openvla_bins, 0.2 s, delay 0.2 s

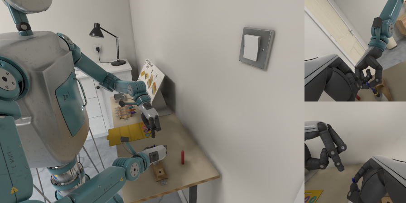R 12 195 755, -5 8 100, 99 -12 6, 0, tips 18 36 106, 19 53 108, 7 44 63. L 4 138 743, 18 97 15, -50 -4 86, 0, tips 21 -44 80, 17 -48 125, 6 -44 74. Base. Camera 1353, -8 -88 -47

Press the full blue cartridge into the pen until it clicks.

128 129 129 128 128 128 0 128 128 128 128 128 128 128 128 128 128 128 128 128 128 128 0 128 128 128 128 128 128 128 128 128 128 128 128
